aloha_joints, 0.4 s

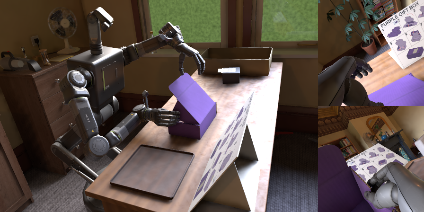R joints 43 28 -74 118 -59 -96 150, 514 -105 894, 96 27 -8, 28 -89 36, 0, tips 16 41 124, 22 57 127, 5 52 123, -12 50 119, -27 51 109. L joints 115 28 -81 101 70 -80 74, 549 23 1053, 10 -19 -98, -99 6 -11, 73, tips 15 -3 124, 21 -91 126, 4 -91 125, -12 -91 122, -27 -92 108. Torso joints 194. Base. Camera 933 -1063 1446, -42 80 -43, 90 41 -12
[2.001, 0.496, -1.411, 1.762, 1.217, -1.393, 1.294, 0.76, 0.015, -0.003, 0.124, 0.021, -0.091, 0.126, 0.004, -0.091, 0.125, -0.012, -0.091, 0.122, -0.027, -0.092, 0.108, 0.756, 0.494, -1.290, 2.065, -1.022, -1.683, 2.622, 0.00, 0.016, 0.041, 0.124, 0.022, 0.057, 0.127, 0.005, 0.052, 0.123, -0.012, 0.050, 0.119, -0.027, 0.051, 0.109, 0.194, 0.000, 0.000, 0.000]

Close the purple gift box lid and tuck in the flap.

[2.014, 0.425, -1.415, 1.688, 1.252, -1.421, 1.233, 0.76, 0.015, -0.002, 0.124, 0.021, -0.091, 0.126, 0.004, -0.091, 0.125, -0.012, -0.091, 0.122, -0.027, -0.093, 0.108, 0.757, 0.500, -1.295, 2.066, -1.010, -1.672, 2.614, 0.00, 0.016, 0.069, 0.109, 0.019, 0.029, 0.113, 0.005, 0.049, 0.122, -0.012, 0.051, 0.120, -0.027, 0.052, 0.109, 0.194, 0.000, 0.000, 0.000]
